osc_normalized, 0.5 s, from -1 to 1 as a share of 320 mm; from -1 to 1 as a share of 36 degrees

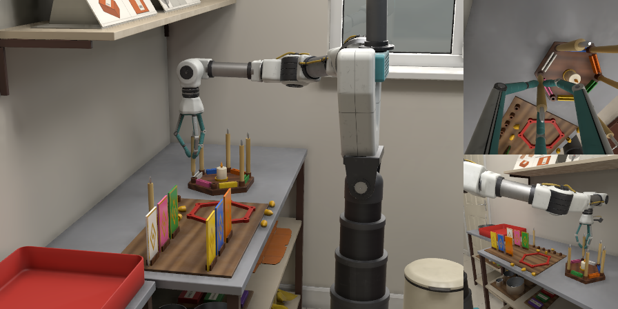R 639 -430 123, -2 1 -100, -100 -9 2, 12, tips 0 -12 200, 10 6 200, -11 6 201. Base. Camera -195 1854 793, 28 -92 -27, -96 -29 -1

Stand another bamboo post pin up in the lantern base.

[-0.002, 0.000, -0.022, 0.003, 0.007, 0.001, 1.00, 0.000, 0.000, 0.000, 0.000, 0.000, 0.000, 0.000, 0.000, 0.000, 0.000, 0.000, 0.000]
